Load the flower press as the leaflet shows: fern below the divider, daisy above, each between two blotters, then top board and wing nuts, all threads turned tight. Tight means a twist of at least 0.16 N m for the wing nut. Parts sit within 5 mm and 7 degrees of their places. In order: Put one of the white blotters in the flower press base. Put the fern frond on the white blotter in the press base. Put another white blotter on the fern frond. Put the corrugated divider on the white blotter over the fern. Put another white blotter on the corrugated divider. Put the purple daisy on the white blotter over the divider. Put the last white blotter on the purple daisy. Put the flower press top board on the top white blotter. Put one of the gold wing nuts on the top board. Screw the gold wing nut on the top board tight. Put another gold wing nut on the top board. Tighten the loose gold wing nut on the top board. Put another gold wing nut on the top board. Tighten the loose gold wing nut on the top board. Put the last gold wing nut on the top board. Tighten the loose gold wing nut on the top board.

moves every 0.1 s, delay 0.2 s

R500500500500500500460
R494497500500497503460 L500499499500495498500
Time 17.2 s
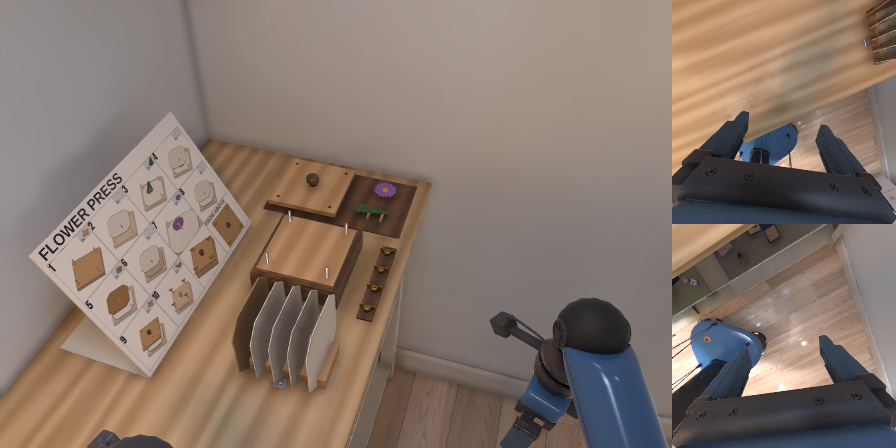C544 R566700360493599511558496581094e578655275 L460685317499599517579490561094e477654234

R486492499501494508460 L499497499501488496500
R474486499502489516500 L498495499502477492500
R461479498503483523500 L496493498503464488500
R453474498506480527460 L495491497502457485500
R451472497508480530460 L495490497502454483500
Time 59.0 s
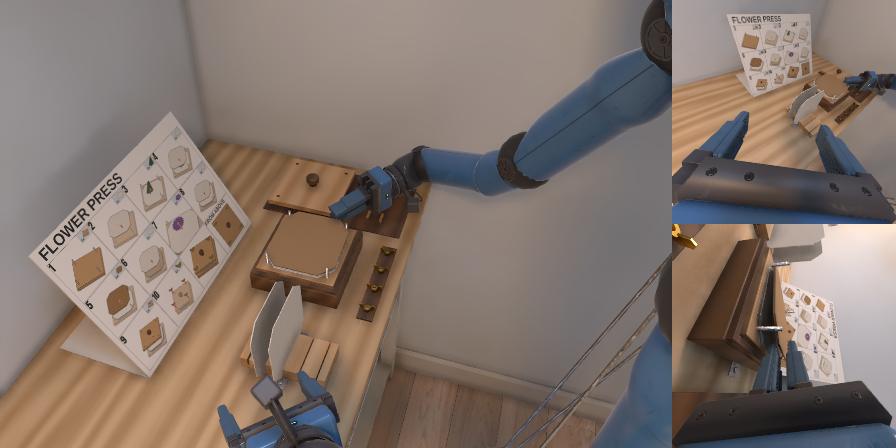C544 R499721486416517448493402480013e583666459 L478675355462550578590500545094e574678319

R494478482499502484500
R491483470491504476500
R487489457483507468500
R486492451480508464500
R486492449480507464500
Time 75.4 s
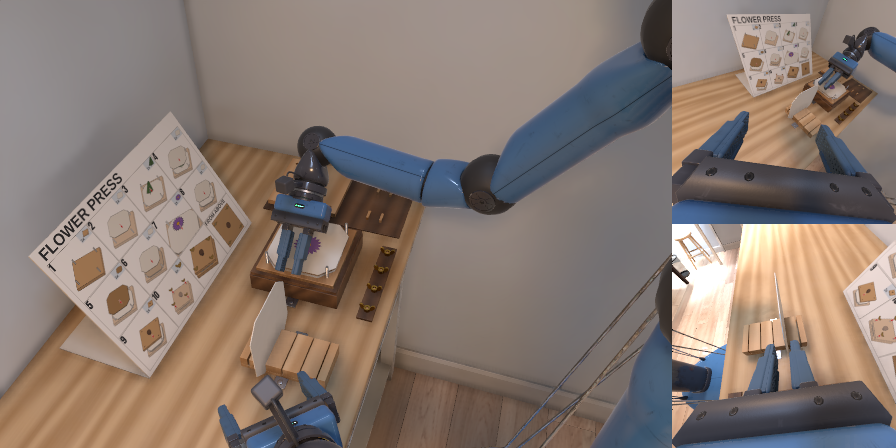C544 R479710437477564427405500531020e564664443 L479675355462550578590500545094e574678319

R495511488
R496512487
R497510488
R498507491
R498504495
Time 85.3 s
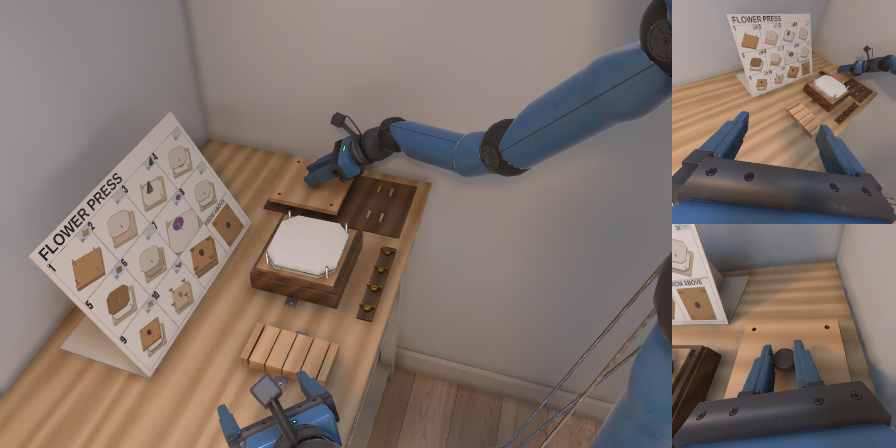C544 R486729529419558511514500599029e576662462 L478675355462550577590500545094e574678319

R509460476
R502472465
R495487454
R491497448
R490500448
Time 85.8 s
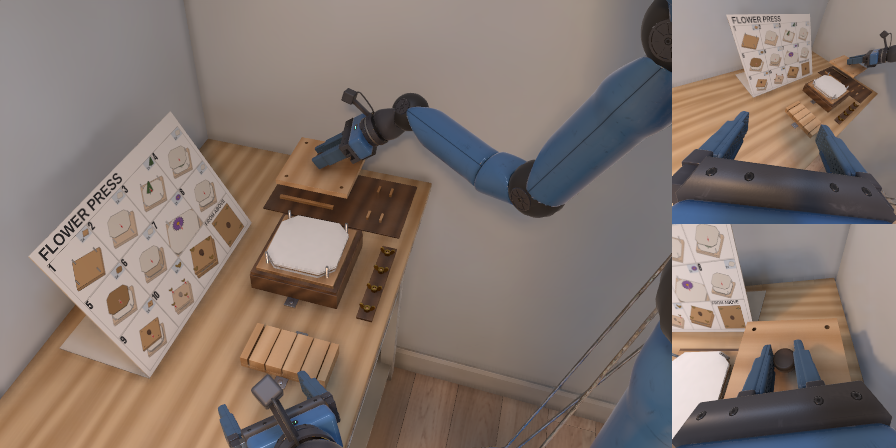C544 R491709518419558512514499599029e586672447 L479675355462550578590500545094e574678319

R491500448
R491500448
R492501449
R493502450
R495504460
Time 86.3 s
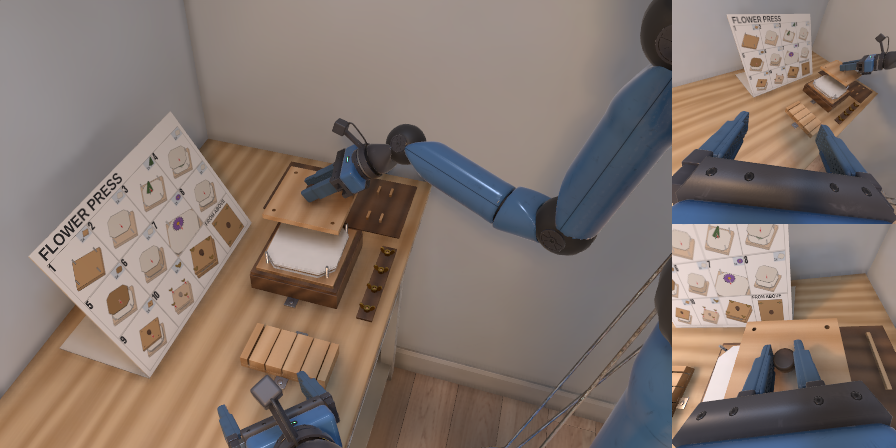C544 R486709492419558512514499599029e595676431 L478675355462550578590500545094e574678319

R497507473
R499506486
hold
hold
R501500500
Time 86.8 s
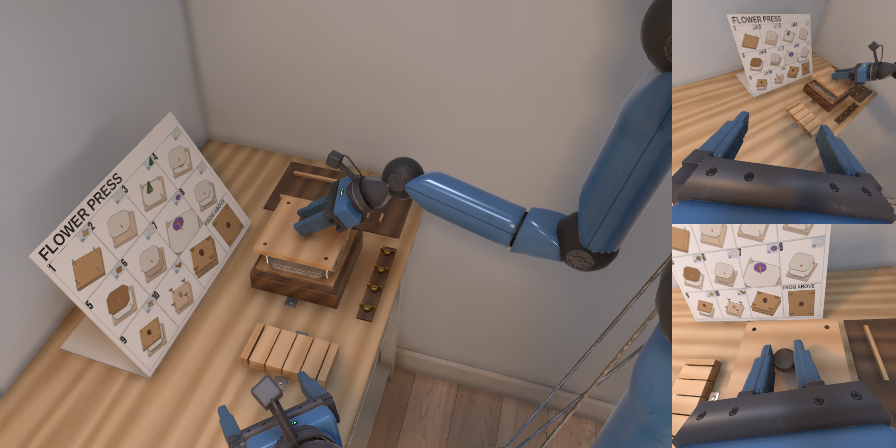C544 R483712471419557512514500599029e601677424 L479675355462550578590500545094e574678319

hold
R501502500
R500505500
R500507500
R500507500
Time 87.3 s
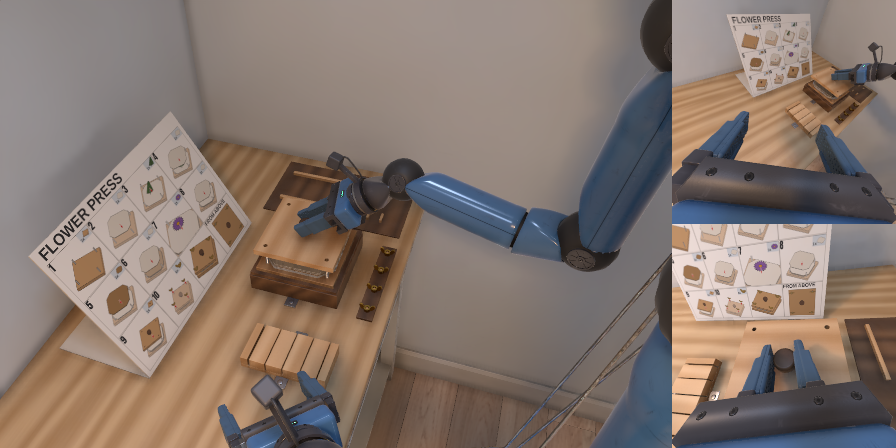C544 R483712471419557511514500599029e601677424 L479675355462550578590500545094e574678319

R501509500
R501510500500500500515
R501508500
hold
hold
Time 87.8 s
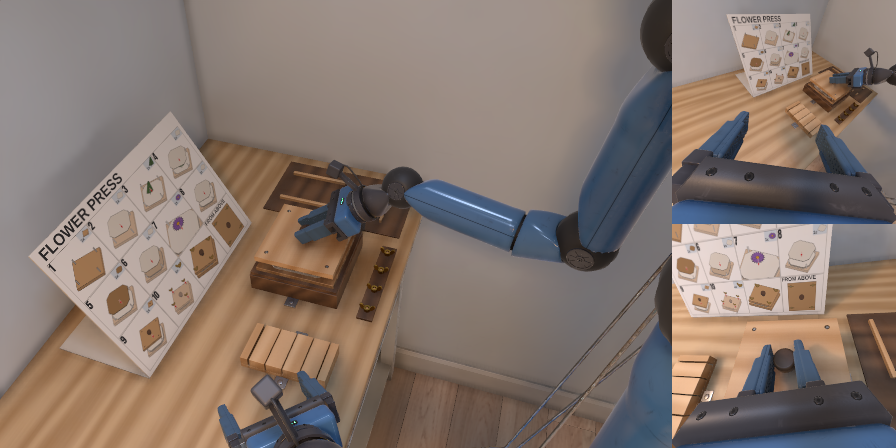C544 R484718471419557511514500599029e600677424 L479675355462550578590500545094e574678319

hold
hold
hold
hold
R502491499
R506482499501499499503
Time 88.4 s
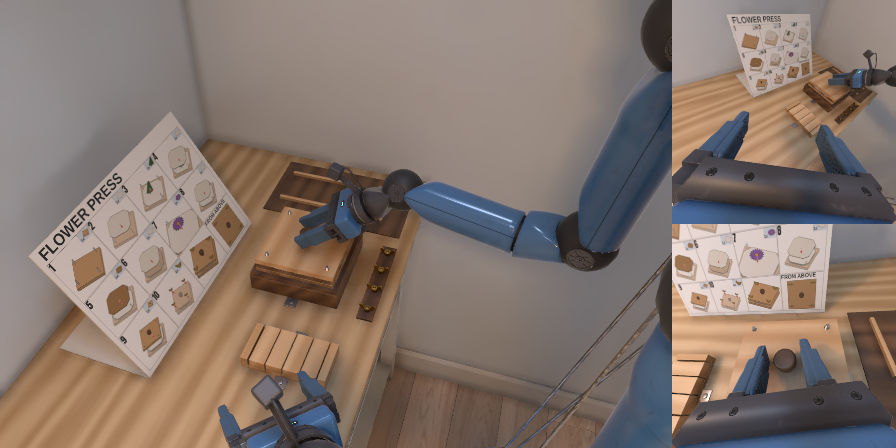C544 R484718471419557511514500599044e600677424 L479675355462550578590500545094e574678319

R515477499505493495500
R525478501509485490500
R533488503513476484500
R538501504517468479500
R540507506519465477500
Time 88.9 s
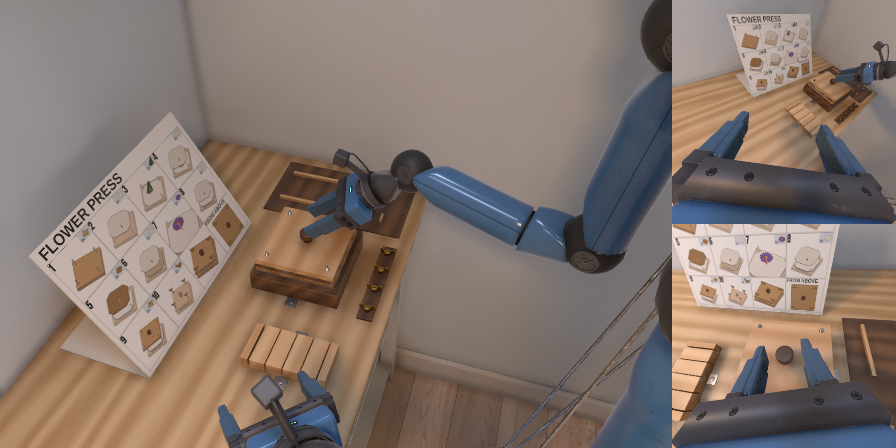C544 R490710470422563507502492600047e603678423 L479675355462550578590500545094e574678319

R542507507520464476500
R543506508519464476500
R543506509519465476500
R542511509518466476500
R538518509516468476500
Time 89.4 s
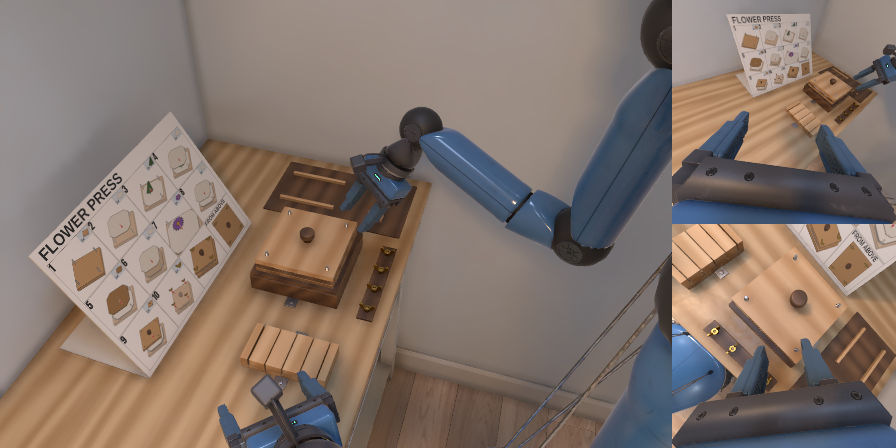C544 R512712474456589494437473572047e598677427 L478675355462550578590500545094e574678319

R525530506508478479500
R511539503501490483500
R503534502499497489500
R501523500499499494500
R501511499
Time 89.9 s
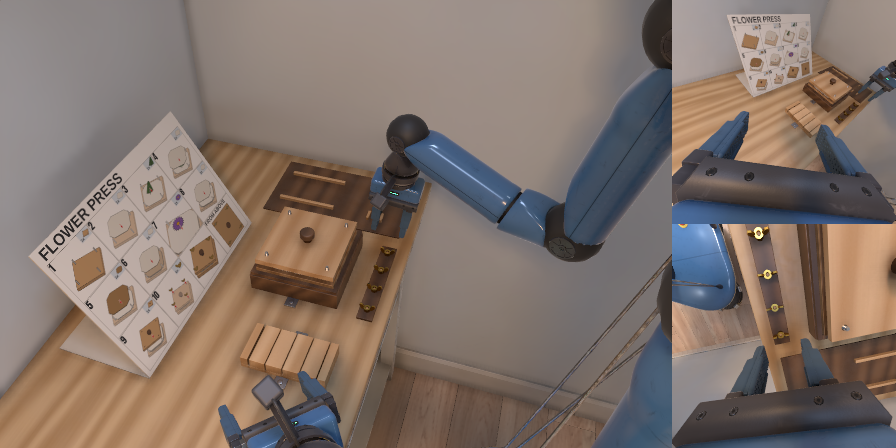C544 R528725477494600501405494531047e595677429 L479675355462550578590500545094e574678319

R501502499500500499500
R500499500
hold
R500501500
R500508500
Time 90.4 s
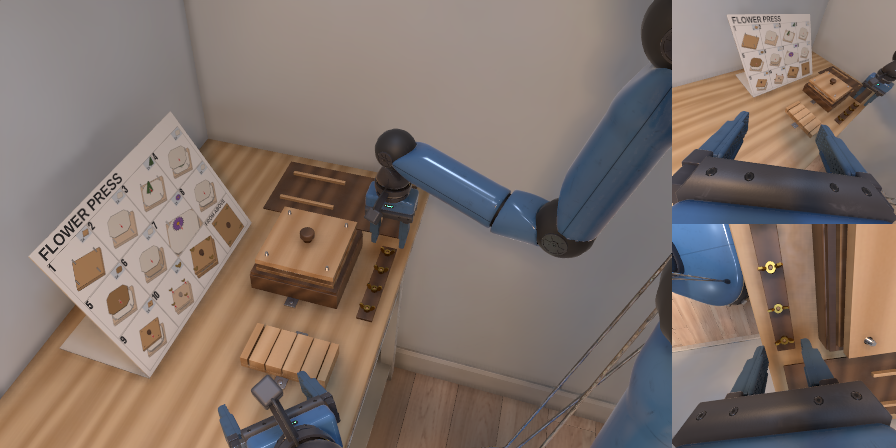C544 R528731477500600500405500530047e593676431 L479675355462550578590500545094e574678319

R500516500500501500500
R500519500500502500500
R500517500
R500510500
hold
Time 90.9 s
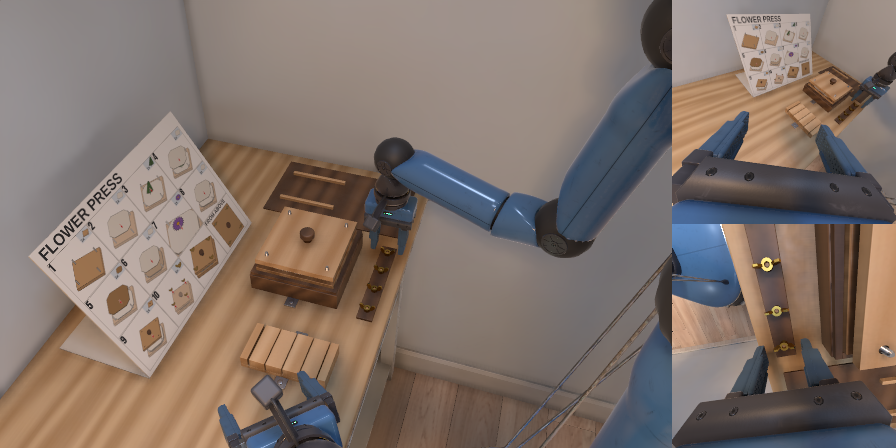C544 R528737477500600500405500532047e593676431 L479675355462550578590500545094e574678319

hold
R500500500500500500479
hold
hold
R500499500
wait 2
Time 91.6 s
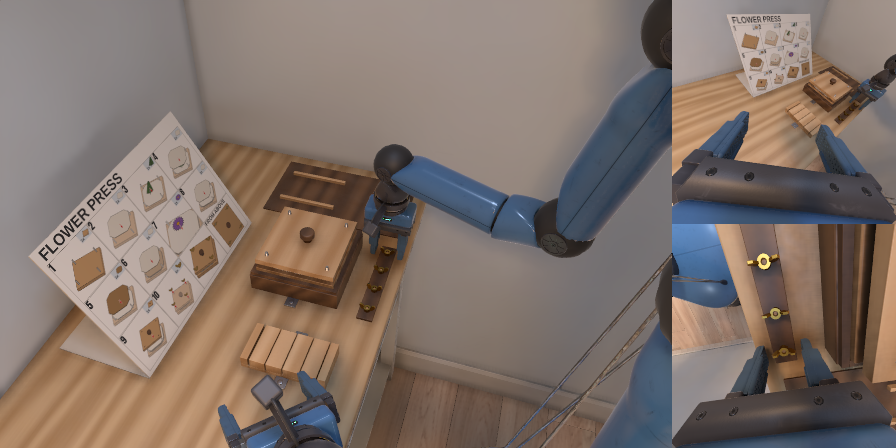C544 R528739477500600500405500532043e593676431 L479675355462550578590500545094e574678319

hold
hold
R500490500500498501500
R500479500501494502500
R499466500503483504500
R497456500505470506500
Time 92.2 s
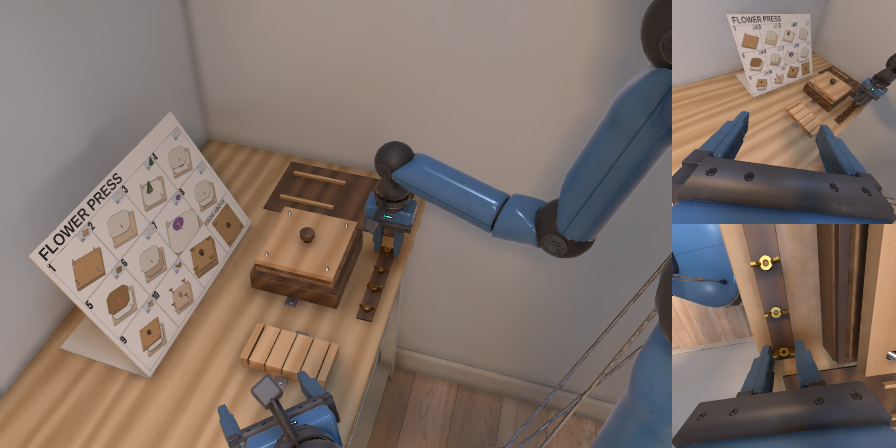C544 R528736477499600500404499529031e593676430 L478675355462550578590500545094e574678319

R489454498505463507500
R480459496504462506500
R466475492503466502500
R455490488502472499500
R450498486502475498500
